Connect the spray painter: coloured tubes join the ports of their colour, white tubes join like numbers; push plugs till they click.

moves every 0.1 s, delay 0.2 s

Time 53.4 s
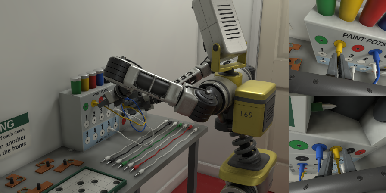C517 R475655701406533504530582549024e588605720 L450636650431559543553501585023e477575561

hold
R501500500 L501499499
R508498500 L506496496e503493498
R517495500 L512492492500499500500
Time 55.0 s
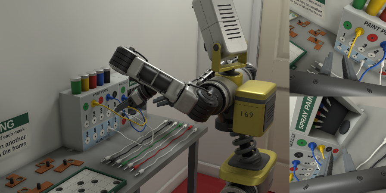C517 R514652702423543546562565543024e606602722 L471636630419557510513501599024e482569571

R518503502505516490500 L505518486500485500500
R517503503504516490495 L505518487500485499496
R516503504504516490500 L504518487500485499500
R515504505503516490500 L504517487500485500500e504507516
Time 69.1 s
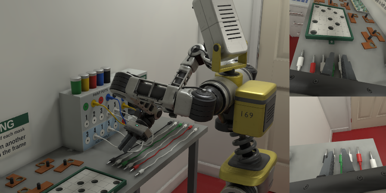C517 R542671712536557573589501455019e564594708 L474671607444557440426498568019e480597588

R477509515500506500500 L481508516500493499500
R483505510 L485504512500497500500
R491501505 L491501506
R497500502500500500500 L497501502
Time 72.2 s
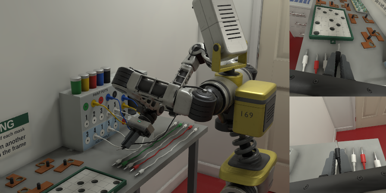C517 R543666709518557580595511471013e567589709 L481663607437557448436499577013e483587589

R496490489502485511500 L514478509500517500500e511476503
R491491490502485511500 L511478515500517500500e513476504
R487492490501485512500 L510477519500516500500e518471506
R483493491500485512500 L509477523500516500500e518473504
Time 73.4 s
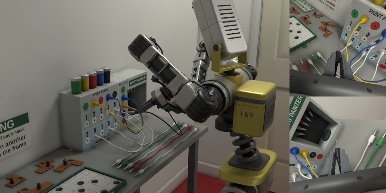C517 R523657697439547563576558530013e578588715 L492635637418557503504501600013e498561592

R476498493495484510500e533522512 L501486537500515500500
R476499493494484509500e532521510 L500487538500515500500e497504500
R476500494494484509500e530520507 L499489538500515500500
R475500496494483508500e531519506 L495492537500514500500
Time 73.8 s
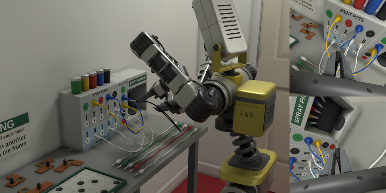C517 R512656693420541544558571540013e591597720 L493629653421557521525500597013e499560592

R475501498493482507500e529519503 L492493536501514500500e499501500
R475503504494482506500e526518502 L485496534501514500500e492507497
R475507510495483504500e517514500 L477500532500514500500e487511495
R473514515497487502500 L470511527500510500500
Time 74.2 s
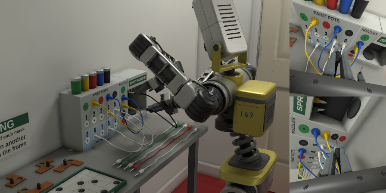C517 R502657693408534519539580546013e603605722 L489626669427557537545500589013e497562592

R471520515498492501500 L469519522501506500500
R472518505499496500500 L476521516
R475511495 L484516509500501500500
R481505492 L491509505
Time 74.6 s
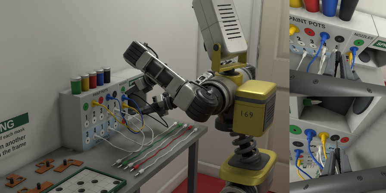C517 R490664697406533504531582548013e599610721 L477632678431557544554500584013e492570593

R487502495 L494504504
R493500498 L496501502
hold
hold
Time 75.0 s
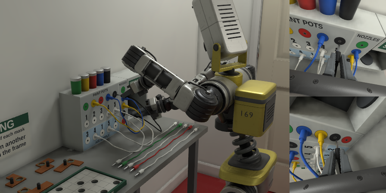C517 R484665695406533505531582548013e592611720 L474635680431557544554500584013e491572594

hold
hold
R498500502 L499500502
R496500503 L497500503
R494500504 L494501504
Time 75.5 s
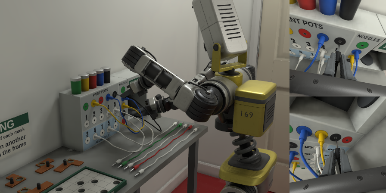C517 R484665695406533505531582548013e592611720 L474634680431557544554500584013e491572594

R492500505 L492501505
R490500506 L490500506
R488500508500501500500 L488500507
R488500510500502500500 L486499507500499501500
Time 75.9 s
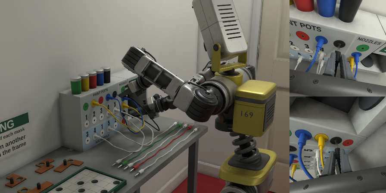C517 R480665697406533504531582549013e590612720 L471635682431557544554500584013e491574595

R488499513501503501500 L484498507500498503500
R486499517e491499498 L479497508501498504500
R487499516501504502500 L479497506502498504500
R485499518 L477496508502498504500
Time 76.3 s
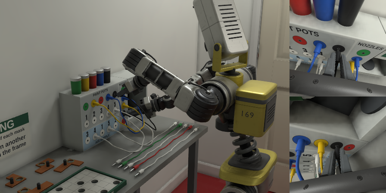C517 R477665699406533504531582548013e588612719 L468635684431558543554501584013e492575596

R484499520 L475497509
R483499520 L473497510
R482499521502505502500 L471497511503498505500
L473497509
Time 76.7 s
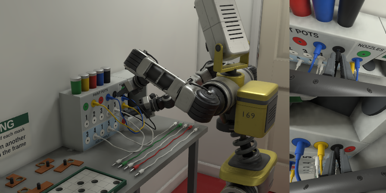C517 R476665700406533504531582548013e586612719 L467635685430558543553502584014e492576597

hold
hold
hold
hold
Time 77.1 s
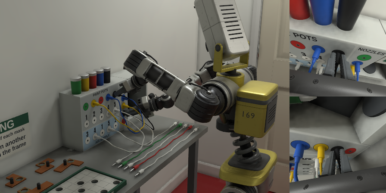C517 R475665701406533504531582548013e586612719 L465635686430557543553502585013e492577597

hold
R494500509501503501500 L491498502501499502500e502495500
R500500501500501500500 L500499499500500500500
R501500500500500500500 L502500498
R501500500500500500511 L502500498500500500510
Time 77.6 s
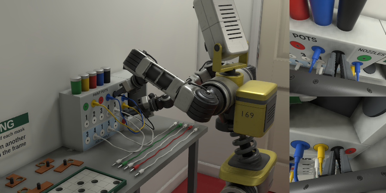C517 R475665701406533504531582548013e586612719 L465635686430557543553502584013e492575597

L502500499500500500506
hold
hold
L502500499
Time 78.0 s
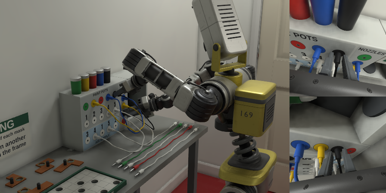C517 R475665701406533505531582548024e587612719 L466634686430557543553502584019e492575597

R500500499 L510503493501500499500
L517506489501500498500
L514505491
hold
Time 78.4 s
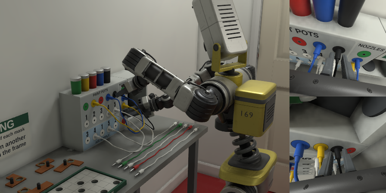C517 R475665700406533505531582548024e587612719 L470636683431557544554500584019e491574595

hold
hold
L500500500500500500481
hold
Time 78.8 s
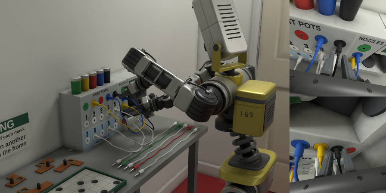C517 R475665700406533504531582548024e587612719 L471636682431558544554500584018e491574595

hold
hold
L497499501
L493498502500499502500
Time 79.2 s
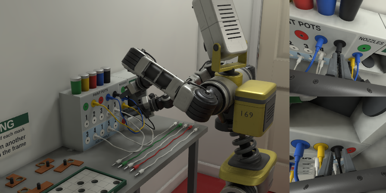C517 R475665700406533504531582548024e587612719 L471636682431558544554500584006e491574595

L488497503500499503500
L483496505501498504500
L480495506501498504500
L478495506
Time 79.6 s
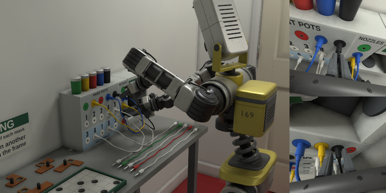C517 R476664700406533505531582548024e587612719 L471636682430557543554501584006e492575596

L477494507502498505500
hold
L477494506
hold
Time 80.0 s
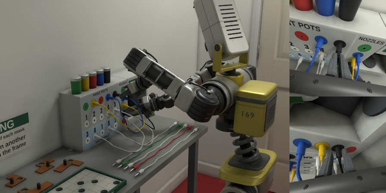C517 R476664700406532505530582549024e587612719 L471636682430557543554503584006e492575596

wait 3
R497504502
R496506502
R496505502
hold
hold
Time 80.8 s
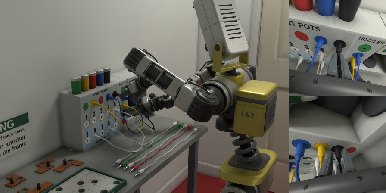C517 R475665700406532505531582548024e586613719 L471636682430557543554503584006e492575596

L479495506
R499503501 L489497503502499502500
L499499500500500500500
R500502500 L501500499
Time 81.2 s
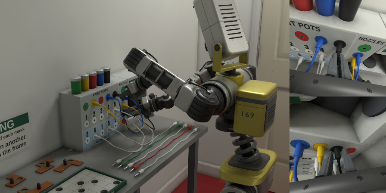C517 R475665701406533505531582548024e586613719 L471636682430557543554503584006e492575596

L501500499500500500518
hold
hold
hold
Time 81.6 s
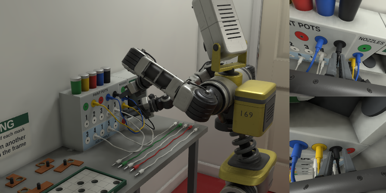C517 R475666701406533504531582548024e587613719 L471636682430558543554502584024e491574596

R501500500 L501499500
R508498500 L506495496e504493500
R517495500500501500500 L512491492500499500500
R526491502501502500500 L518487488500497500500
R533490504501503500500 L520486485500496500500
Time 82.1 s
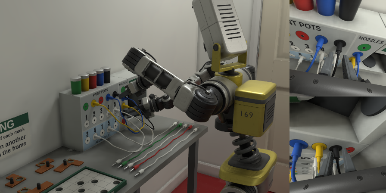C517 R479665701406533505531582548024e590612720 L474634681430557542553503585024e493572595

R536490505501505499500 L520488483500494500500
R537489504502506498500 L518490480500492500500
R539489503504509496500e526484502 L516495475500489500500
R540488503506513495500 L513500471500486500500
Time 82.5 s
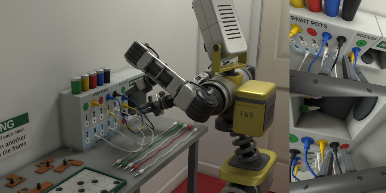C517 R492661702406534511534581548024e603607722 L481630674427557538547502588024e495567594

R537489501507515494500e518494500 L508507469500485500500
R532491500507515493500e509499500 L503511469500485500500
R528493500507515491500 L500514469500485500500
R525494501507516491500 L499515470500485500500e500503503
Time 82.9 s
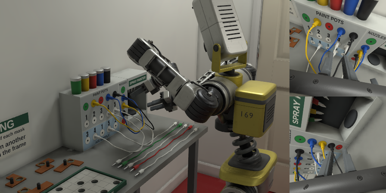C517 R508656703413539531549574546024e610604722 L486630662421557523529502596024e496566595

R523496502506516491500 L498515470500485500500e499503502
R521498503506516491500 L497515470500484500500e497506502
R519499504505516491500 L496515471501484500500e495508501
R518500504505515490496 L495515471501485500496e494508500
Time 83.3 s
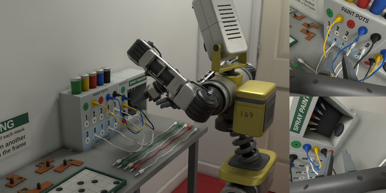C517 R520654704430546555570560538024e605602722 L485637648418557503504501600024e496568596

R517501505504515490500 L495515471500485499500e493510499
R516502506503515490500 L494515472500485499500e493510498
R515504508503516489500 L494515474500485500500
R514504508503516489500 L494515475500485500500
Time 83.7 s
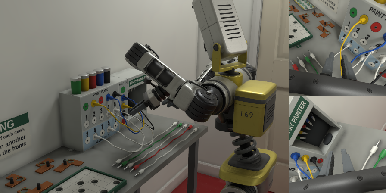C517 R528654706451551571585547524020e595602721 L483644635420558485482500598020e493571595

R513506508502515489500 L492515476500485500500
R512507508501515489500 L491516476500485500500
R511508509500516490500e483501496 L491515477500486500500
R511509509500516490500e482495495 L491515479500486500500e495506497
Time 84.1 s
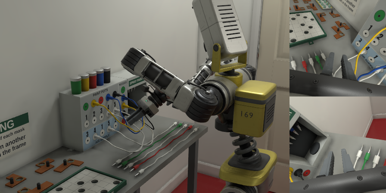C517 R533656709474554580594533508020e586603719 L480650626424557470463500593020e489576594

R510509509499515490500e482492494 L490516480500485500500e493513497
R508510508498515490500e484495494 L491517481500485500500
R507512508498516490500e482495493 L491518482500485500500
R506514507498516491500e481495492 L491518485500485500500
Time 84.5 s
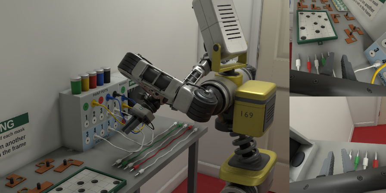C517 R537660713501556583597519485020e579601717 L476656617432557454444500583020e486582592

R504516506497516492500e482499492 L493519488500485500500
R502519504497516493500e480503490 L494522491500485500500
R500520502497516495500e481504490 L495523495500486500500
R499521500498514497500e482505490 L497524498500489500500
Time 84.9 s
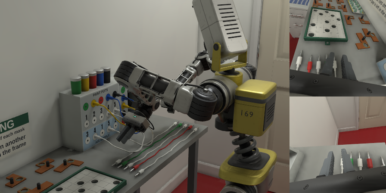C517 R539667715528557577592505462020e571601713 L473665611444557440427500569020e483589591

R499519499499509498500e486508492 L499521500500493500500
R498516499499504499500 L500516501500496500500
R499509500 L501510501
R500503500500501500500
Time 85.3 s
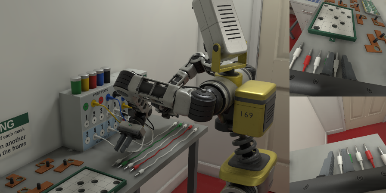C517 R539676715544557569584500446020e565604710 L472675610454557432418500557020e483597593

hold
hold
hold
hold
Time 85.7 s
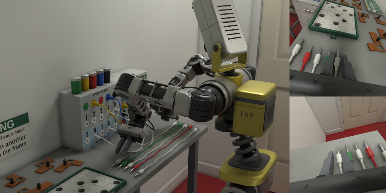C517 R539676715545557569584500446020e565604710 L472676610454557432418500557020e484598594

R500499500
R501498499
R502497499
hold
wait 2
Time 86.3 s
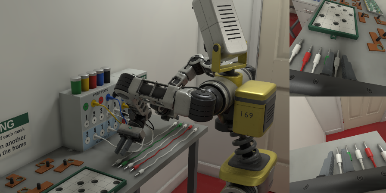C517 R539675715544557569584500446020e565604710 L472676610454557432418500557020e484598594

R499508501500499500500 L498508501500498500500
R497516502500498500500 L496516501500497500500
R497520501500498500500 L497520501500497500500
R499518500 L499518501
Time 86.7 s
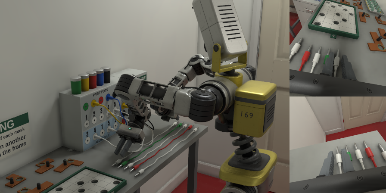C517 R539679716544557569585500447020e564606709 L471679610455557431416500555020e484601594

R500513500 L501513501
R500507500 L500507500
R500503500
hold
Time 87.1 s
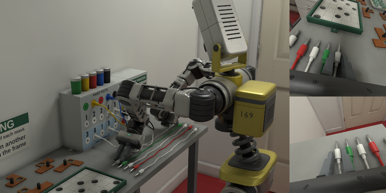C517 R538684716543557570585500447020e563609708 L471684611456557431415500553020e485605596

L500500500
R500500500500500500480 L500500500500500500481
hold
hold
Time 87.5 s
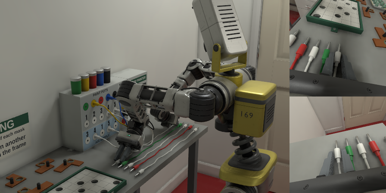C517 R538685716543557570585500447013e563610708 L471685611456557431415500553013e485605596

hold
hold
hold
R502487499500499500500 L502488499500501500500
R505475497500498500500e505492504 L505475497500503500500e497477495
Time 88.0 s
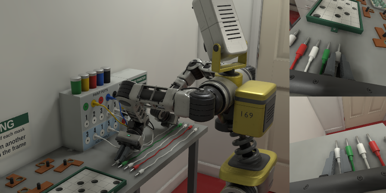C517 R539684716543557570585500448012e563610708 L471684611456557431416500554013e485605596

R512466490500493500500e511476509 L514466493501508500500
R519465484500488500500e514471509 L522465489500513500500e498480495
R520469482500484500500 L524470489500517500500e499471491
R516476482500483500500e508478503 L521476492500518500500e504472497
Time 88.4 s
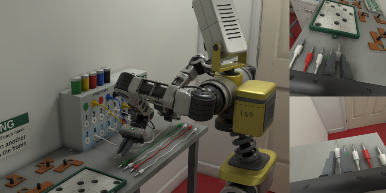C517 R544670711533558575591501459012e568601712 L478671607446557438424500565012e483594592

R510481484500482499500e500475497 L517481496500518500500e506477500
R504483484500482499500e498477496 L513484499499518500500
R498484484500482500500 L508485501500519500500
R493484484500481500500 L505485504500519500500
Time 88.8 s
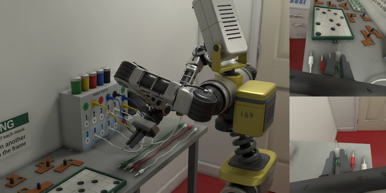C517 R548663704515557581598500482012e570591712 L484663606433558453442500582012e485584591

R487484483500481500500 L501485506500519500500
R481483481500481500500 L498485507500518500500
R477483480500481500500 L494485509500518500500
R473483480500481500500 L492485511500519500500
